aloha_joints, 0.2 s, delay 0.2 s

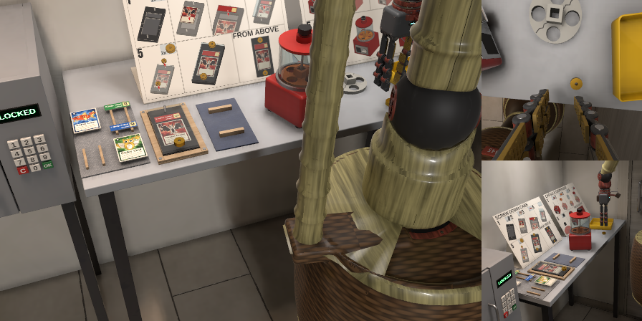R joints 18 3 37 104 1 36 -38, 470 -134 96, -2 2 -100, 34 -94 -2, 37. Torso joints 244. Camera -567 368 775, 75 -10 -65, -13 -99 0
[0.306, 0.059, 0.652, 1.821, 0.024, 0.628, -0.672, 0.28, 0.244]

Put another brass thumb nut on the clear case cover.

[0.336, 0.152, 0.675, 1.750, 0.009, 0.570, -0.705, 0.28, 0.244]
